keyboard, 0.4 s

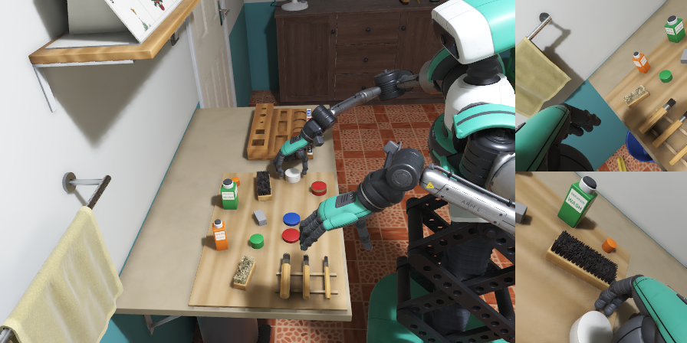R 54 819 1140, 0 100 -1, -100 0 10, 60, tips 14 8 125, 24 83 126, 6 83 126, -10 42 58, -22 41 53. L 110 594 585, 0 100 0, 97 0 -26, 96, tips 15 12 123, 21 -106 124, 4 -106 125, -13 -107 122, -28 -104 102. Base. Camera 857, -5 58 81, 100 8 0

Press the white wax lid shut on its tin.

R> d23 r17 s2 l6 ring 0 -1 5 little 0 -1 4
